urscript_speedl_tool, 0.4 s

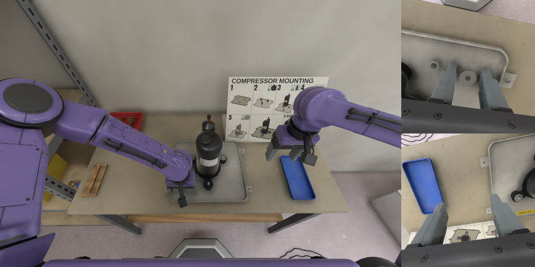R 251 454 267, 0 100 0, -100 0 -1, 66. L -70 653 231, 0 100 0, -100 0 -1, 36. Base. Head 0 52. Camera 665, 0 79 62, 100 0 0

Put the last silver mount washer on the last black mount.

speedl(in_tool([0.000, 0.000, 0.000, 0.00, 0.00, 0.00]), a=5) # right
rq_move(76) # right
speedl(in_tool([0.000, 0.000, 0.001, 0.00, 0.00, 0.00]), a=5) # left
rq_move(166) # left
set_base([0.000, 0.000, 0.000])
set_head([0.00, 0.00])
